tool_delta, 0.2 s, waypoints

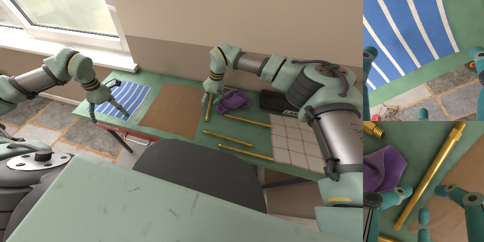R 146 474 443, 0 100 0, -96 0 27, 39, tips 0 -28 147, 24 14 146, -24 14 146. L -335 456 362, 0 100 0, 96 0 -28, 142, tips 0 82 147, 71 -41 147, -71 -41 147. Base. Head 16 56. Camera 1247, 0 83 55, 100 0 0

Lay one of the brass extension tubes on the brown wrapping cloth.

R500501516500500500501t500500500i501501500m499501500 L500500500 B500500500
